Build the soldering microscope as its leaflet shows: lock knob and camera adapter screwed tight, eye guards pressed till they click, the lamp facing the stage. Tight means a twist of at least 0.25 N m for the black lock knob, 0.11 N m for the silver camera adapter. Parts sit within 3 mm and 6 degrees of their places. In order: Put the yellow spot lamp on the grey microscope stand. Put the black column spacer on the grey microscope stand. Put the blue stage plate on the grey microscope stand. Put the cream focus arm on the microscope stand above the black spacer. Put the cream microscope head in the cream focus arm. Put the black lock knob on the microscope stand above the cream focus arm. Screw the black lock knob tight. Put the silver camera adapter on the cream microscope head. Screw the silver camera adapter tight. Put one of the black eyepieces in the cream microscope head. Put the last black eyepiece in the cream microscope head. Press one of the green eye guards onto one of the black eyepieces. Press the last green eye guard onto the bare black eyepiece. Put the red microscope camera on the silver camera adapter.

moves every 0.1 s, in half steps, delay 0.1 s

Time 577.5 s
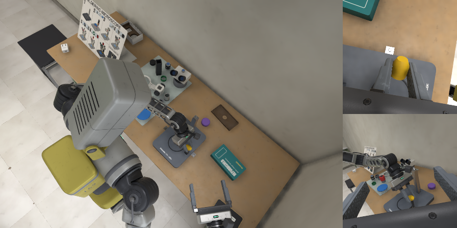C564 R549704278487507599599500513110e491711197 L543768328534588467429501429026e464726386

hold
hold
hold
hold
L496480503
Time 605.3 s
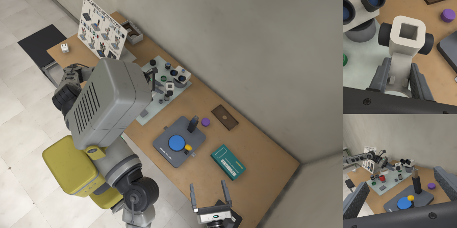C564 R549704278487507599599500513110e491712196 L508765413570571505506500400032e397725405

L536476444500462498500
L538474442500464498500
L531474451500474498500e561504505
L527476462500484498500e552440567
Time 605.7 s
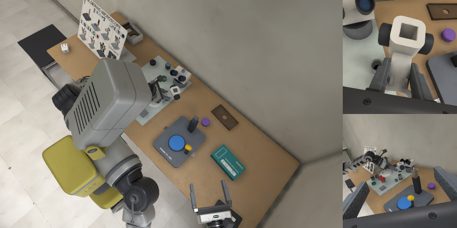C564 R549704278487507599599500513110e491712196 L517760399566571526537499407032e413737397

L517482475500486498500e551408585
L513486478498486500500e556414566
L513486478498486500500e556438538
L521474465500484500500e572466511
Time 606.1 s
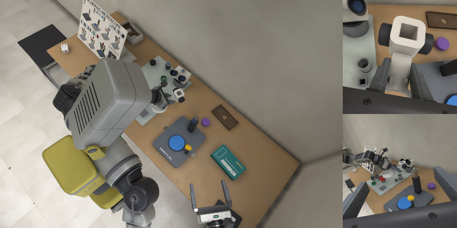C564 R549704278487507599599500513110e491712196 L521756393563571533547499412032e425721411

L534458442500478500500e603486485
L543442425500476500500e625484469
L545434423500478498500e628460467
L544432427500482498500e622438464
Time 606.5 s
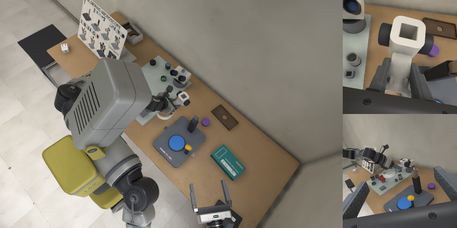C564 R549704278487507599599500513110e491712196 L528747380556571543561500421032e450715406

L544432427500486500500e613424459
L545446423500490500500e602420450
L546468418500492498500e590428438
L539492434e566442444
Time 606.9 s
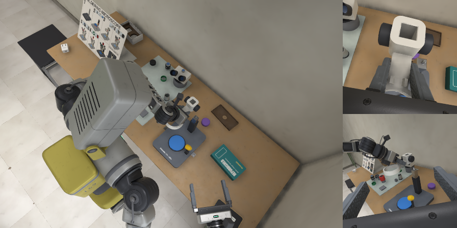C564 R549704278487507599599500513110e491711196 L538734364551571549570500428032e473699395

L524514460502498500500e537464464
L510518482e517484481
L503508493e505494495
L500500500e500500500
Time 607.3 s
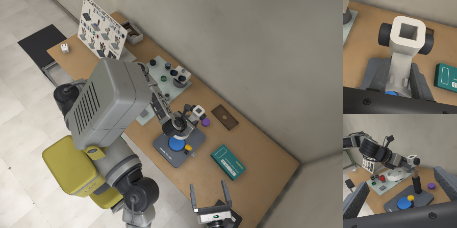C564 R549704278487507599599500513110e491712196 L543737356550571550571500430032e478694390

Le498498502
hold
L498502500
L498510500e500494502
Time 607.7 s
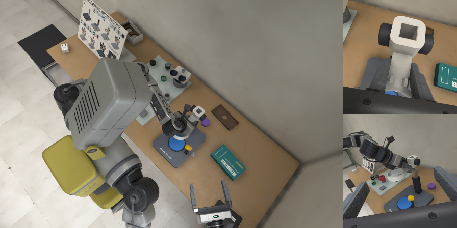C564 R549704278487507599599500513110e491711196 L543737356550571550571500429032e478694390

L498516500e502492500
L500516500e502492500
L500516500e504490497
L498516498e504490497
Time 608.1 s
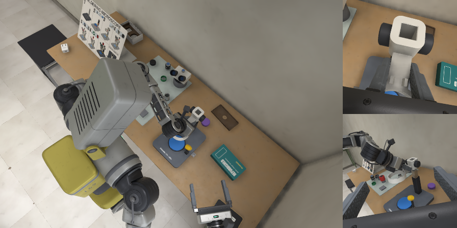C564 R549704278487507599599500513110e491712196 L543741356550571550571500429032e479692390

L498520498e504490497
L500526498e503496495
L500536500e501508496
L500550500
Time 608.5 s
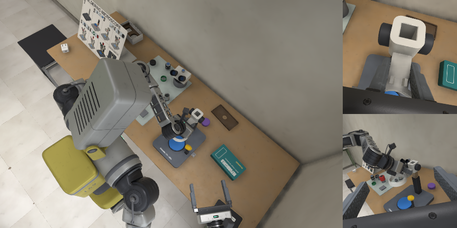C564 R549703278487507599599500513110e491711196 L543746356550570551571500430032e479692389

L500546500
L498546500
L498550500
hold
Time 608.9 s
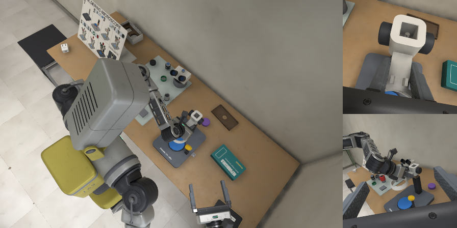C564 R549703278487507599599500513110e491711196 L543752356551568552572500430032e480695387

hold
L498520502
L498506502
L498488500
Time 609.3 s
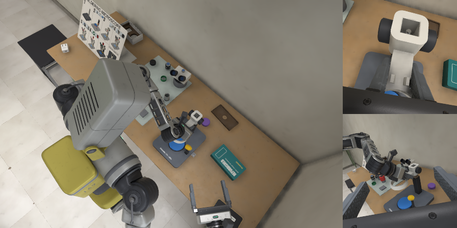C564 R549704278487507599599500513110e491712196 L543752356551569551571500430032e479695388

L498472500
L500458500
L500456500
L500456500
